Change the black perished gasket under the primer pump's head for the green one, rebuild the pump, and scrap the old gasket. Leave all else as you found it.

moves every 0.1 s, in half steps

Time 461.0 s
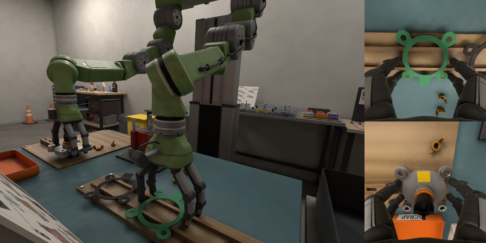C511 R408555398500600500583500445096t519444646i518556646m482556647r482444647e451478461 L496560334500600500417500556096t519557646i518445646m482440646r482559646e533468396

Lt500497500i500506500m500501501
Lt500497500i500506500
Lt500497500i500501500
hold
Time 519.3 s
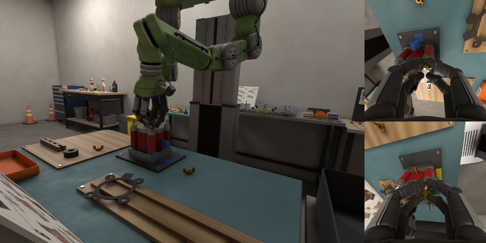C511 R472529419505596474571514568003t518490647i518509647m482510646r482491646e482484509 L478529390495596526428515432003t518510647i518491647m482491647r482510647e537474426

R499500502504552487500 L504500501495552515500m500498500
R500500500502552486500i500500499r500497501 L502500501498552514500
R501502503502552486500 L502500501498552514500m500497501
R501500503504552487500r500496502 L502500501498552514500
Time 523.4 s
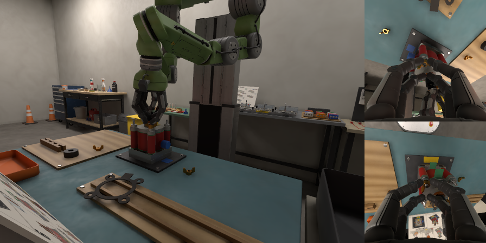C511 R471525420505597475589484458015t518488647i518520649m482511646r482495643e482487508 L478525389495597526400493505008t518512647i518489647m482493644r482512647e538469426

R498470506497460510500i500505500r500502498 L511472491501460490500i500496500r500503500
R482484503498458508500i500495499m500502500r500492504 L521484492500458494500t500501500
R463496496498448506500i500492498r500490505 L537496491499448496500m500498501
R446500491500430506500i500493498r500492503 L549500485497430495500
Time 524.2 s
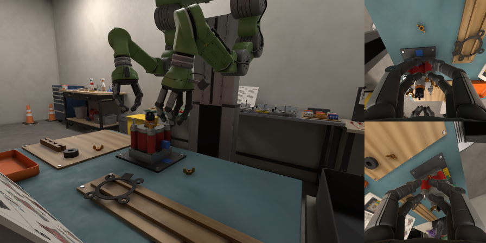C511 R452523417517597484584494554012t518486647i518514647m482514647r482487646e477479495 L497526381483598513443501418012t519514646i518486647m482486647r482514647e551478433

R430524488497406510500 L554560484498412493500
R430542488499408510500 L544580487496422492500
R432562488499412510500 L539592490498430493500
R436578490497418510500 L535592488497438495500
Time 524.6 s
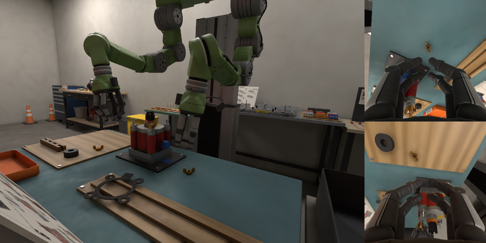C511 R437533414519598495534498594012t518486647i518514647m482514647r482486646e468475483 L506543378484599502495501400012t519514646i518486647m482486647r482514647e557487440

R442584489498426508500 L530580491497450495500
R448584491498432508500 L523558495499464497500
R456572492498442508500 L513536498498476499500
R468554496498456508500 L506516500
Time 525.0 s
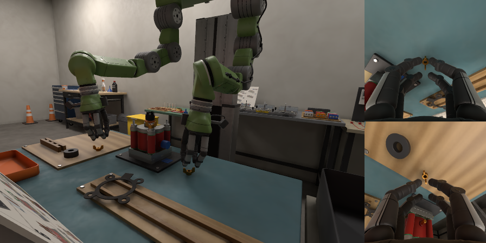C511 R426549412516599503489499599012t518486647i518514647m482514647r482486646e460476474 L510555376486599498519500402012t519514646i518486647m482486647r482514647e559491443

R480532498496472505500
R493514502
R499504502
R504500501499500502500
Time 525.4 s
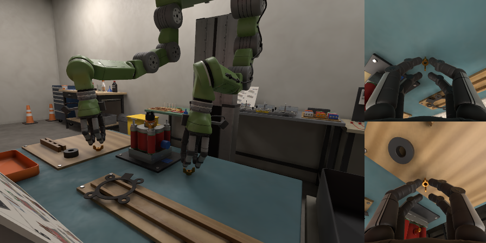C511 R424552412514599503480500598012t518486647i518514647m482514647r482486646e459476473 L510555376486599497519500402012t519514646i518486647m482486647r482514647e559492443

hold
R502504501 L502504501
R502516501 L500514500
R504522501 L497522501
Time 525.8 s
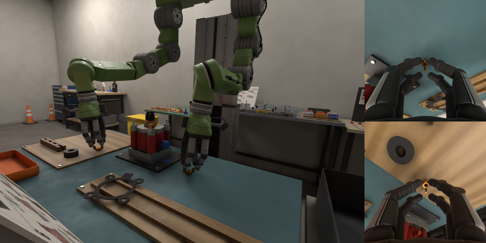C511 R424555412514599503480500598012t518486647i518514647m482514647r482486646e459477472 L510557376486599497519500402012t519514646i518486647m482486647r482514647e559492443

R506524502 L497524501
R503518503 L497518501
R503508503
L501502503
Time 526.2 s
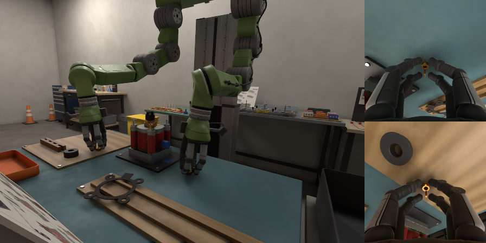C511 R425558412514599503480500598012t518486647i518514647m482514647r482486646e459478472 L509560376486599497519500402012t519514646i518486647m482486647r482514647e559493443

hold
Rt500506500i500495500m500495500r500505500 Lt500495500i500505500m500505500r500494500
hold
Rt500506500i500494500m500495500 Lt500495500i500505500m500505500r500494500
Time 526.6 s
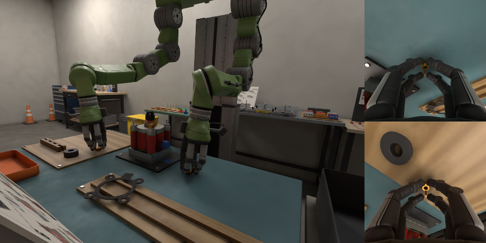C511 R425558412514599503480500598003t518491647i518511647m482510647r482490647e459478472 L509560376486599497519500402004t519510646i518490647m482490647r482509647e559493443

Rt500505500i500494500m500494500r500505500 Lt500495500i500505500m500505500r500494500
Rt500501500i500499500m500494500r500505500 Lt500495500i500505500m500503500r500498499
Rt500502499i500497499m500498499r500501500 Lt500498499i500504498m500505498r500495498
Rt500508496i500488494m500490495r500509495 L501500503501500498500t500492496i500514493m500514493r500485493
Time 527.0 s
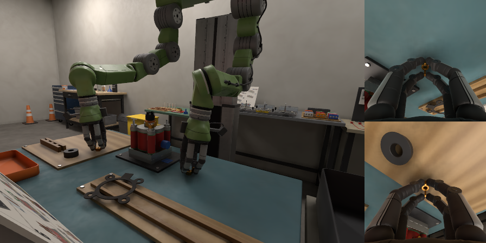C511 R425558412514599503480500598001t518492647i518510647m482508647r482491647e459478472 L509560376486599497519500402001t519508647i518491647m482492647r482508647e559493443

Rt500515493i500479490m500482490r500518490 Lt500486492i500522488m500522488r500477488
Rt500518490i500474485m500476486r500524486 Lt500484491i500524486m500524486r500474485
Rr500523487 Li500523487
Ri500475486 L501496503r500476486
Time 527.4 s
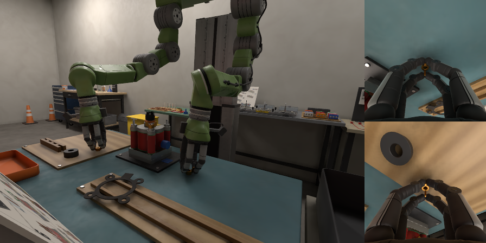C511 R425558412514599503480500598000t518494646i518508647m482507646r482493646e459478472 L509560376487599498519500402000t519507646i518493646m482492646r482507647e559492442

R499492502r500522488 L501492503
R499486502 L501488503
R502482501 L500482500
R503480503t500512494i500481491m500484492r500516492 L500478500
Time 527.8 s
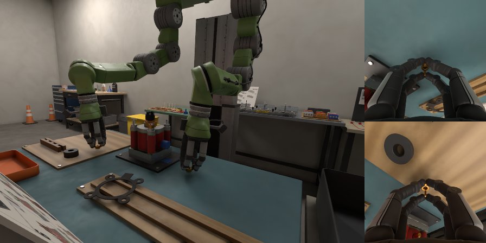C511 R425555412514599503480500598000t518494646i518508647m482507646r482493646e459477473 L509557376487599497519500402000t519506646i518493646m482492646r482507647e559492443

R501478503 L500476500
R501482503 L502482501
R500490500r500515493 L501490503
R500496500
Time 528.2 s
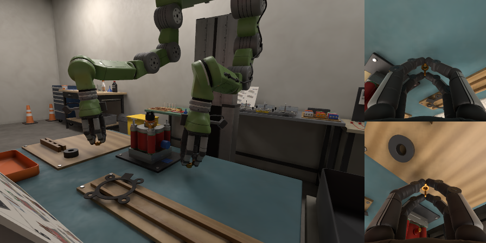C511 R425552412514599503480500598000t518494646i518508647m482507646r482493646e460477473 L509554376487599497519500402000t519506646i518493646m482492646r482507647e559491443

hold
hold
R504476501 L501476503
R508452501 L498452508
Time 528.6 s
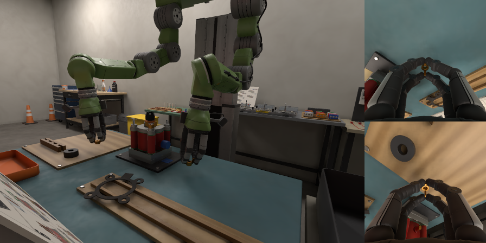C511 R425549412513599502480500598000t518494646i518508647m482507646r482493646e460476473 L509551376487599497519500402000t519506646i518493646m482492646r482507647e559491443

R524432497i500480490m500483492r500517492 L489432520
R540424492t500514493i500478488m500481490r500519490 L483420532
R552418488t500516491i500475486m500478488r500521488 L477414543
R559420486t500517491m500477487r500522488 L472416548
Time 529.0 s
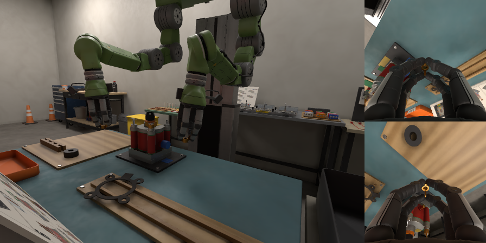C511 R433533410513599502480500598000t519494646i518508647m482507646r482493646e464472475 L505535383487599497519499402000t519506646i518493646m482492646r482507647e560488445

R567426482 L468420553
R572436479e523470495 L464428560
R581454478 L456448570
R587472478t500514493i500478488m500481490r500519490 L454470577
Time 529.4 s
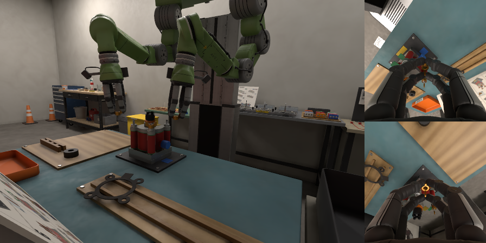C511 R449522405513599503480500598000t519494646i518508647m482507646r482493646e469467475 L496522396487599497519499402000t519506646i518493646m482492646r482507647e560484446

R578488479t500512494i500480490m500483492r500516492 L460488571
R563498483t500514493i500478488m500481490r500519490 L467496556e502496507
R541512490t500512495i500481491m500484493r500515493 L477512537
R523520495m500484492 L487520521
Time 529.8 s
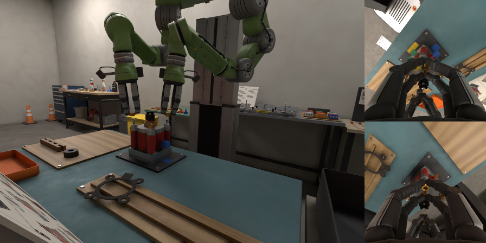C511 R461523402513599503480500598000t519494647i518508647m482507646r482493646e473468474 L490523406487599497519500402000t519506646i518493646m482492646r482507647e560484448

R509514499t499512494 L495514509
hold
L501500503
hold
hold
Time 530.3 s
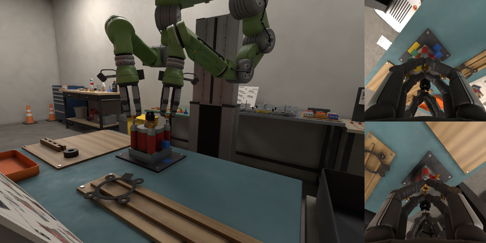C511 R461524401514599503480500598000t518494647i518508647m482507646r482493646e473469474 L490524407487599498519500402000t519506646i518493646m482492646r482507647e560485448

hold
R500500500 L501500503
R500502500
L501502503
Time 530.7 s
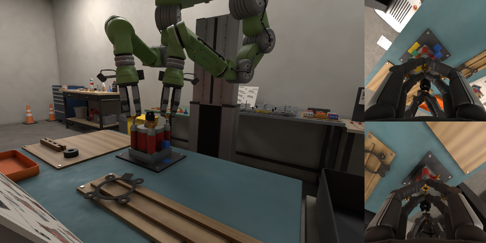C511 R461524401514599503480500598000t518494647i518508647m482507646r482493646e473469474 L490524407487599498519500402000t519506646i518493646m482492646r482507647e560485448

R501502503
R501504503 L501504503
R501504503 L501504503
R502506501 L502506501
